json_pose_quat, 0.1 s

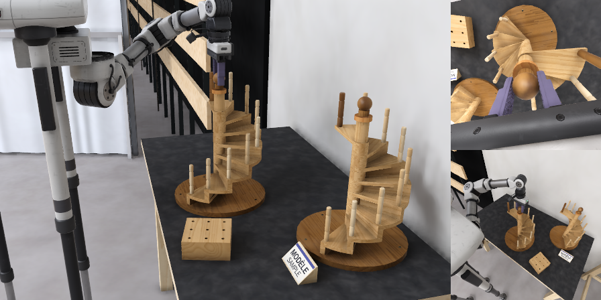R 619 -59 404, 0 0 -100, -5 100 0, 35. Base. Camera 281 -1510 746, 22 91 -36, 97 -24 0
{"arm": {"position": [0.619, -0.059, 0.404], "rotation": [0.001, 0.026, -1.000, -0.001], "gripper": 0.035}, "base": [0.000, 0.000, 0.000]}

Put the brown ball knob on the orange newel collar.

{"arm": {"position": [0.619, -0.059, 0.403], "rotation": [0.001, -0.238, -0.971, -0.001], "gripper": 0.000}}
